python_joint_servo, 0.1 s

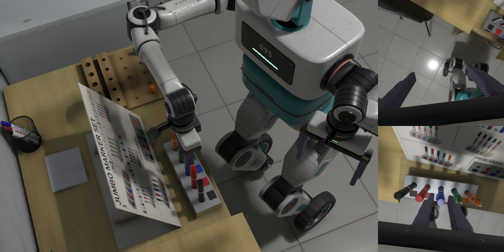R joints 97 10 -89 87 -83 92 -89, 444 10 143, 0 0 -100, -24 -97 0, 34. L joints 160 78 -115 128 -51 115 -105, 249 330 306, 0 0 -100, 33 -94 0, 128. Torso joints 276. Base. Camera 820 625 1398, -30 -46 -84, -79 61 -6
right.servo_j([1.694, 0.179, -1.562, 1.521, -1.456, 1.608, -1.551])
right.gripper.move(0.034)
left.servo_j([2.797, 1.366, -2.007, 2.228, -0.881, 2.012, -1.835])
left.gripper.move(0.128)
torso.move(0.276)
base.move(0.000, 0.000, 0.000)

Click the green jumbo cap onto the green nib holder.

right.servo_j([1.716, 0.182, -1.543, 1.518, -1.436, 1.632, -1.554])
